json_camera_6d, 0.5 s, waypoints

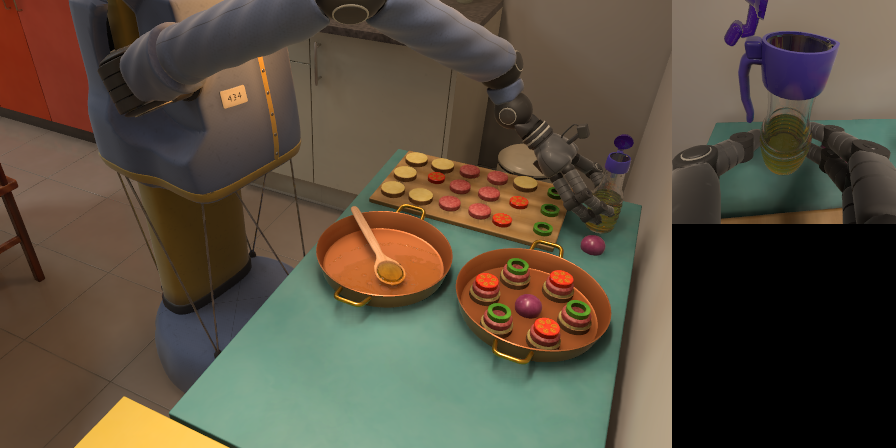R 546 -43 1198, 69 72 -3, -54 49 -68, 52, tips 0 -37 176, 15 37 178, -15 37 178. Base. Camera 729, 0 -81 -59
{"arm": {"position": [0.546, -0.043, 1.198], "rotation": [0.475, -0.484, -0.735, -0.545, 0.494, -0.678], "gripper": 0.052, "thumb": [0.000, -0.037, 0.176], "index": [0.015, 0.037, 0.178], "middle": [-0.015, 0.037, 0.178]}, "base": [0.000, 0.000, 0.000]}

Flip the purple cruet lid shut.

{"arm": {"position": [0.546, -0.042, 1.198], "rotation": [0.476, -0.483, -0.735, -0.545, 0.495, -0.677], "gripper": 0.081, "thumb": [0.000, -0.052, 0.177], "index": [0.015, 0.052, 0.178], "middle": [-0.015, 0.051, 0.178]}, "base": [0.000, 0.000, 0.000]}
